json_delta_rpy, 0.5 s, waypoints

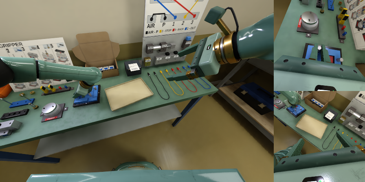R 435 -153 304, 54 51 -67, 82 -48 29, 110. L 497 363 59, -10 74 -66, 99 14 1, 12. Base. Camera 152 -2 498, 64 -1 -76, -2 -100 0

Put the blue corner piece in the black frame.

{"right": {"position": {"x": 0.0, "y": -0.1, "z": 0.0}}, "left": {"position": {"x": -1.1, "y": 0.1, "z": -8.2}, "rotation": {"roll": 0.0, "pitch": 0.0, "yaw": 0.4}, "grip": 0.00}}
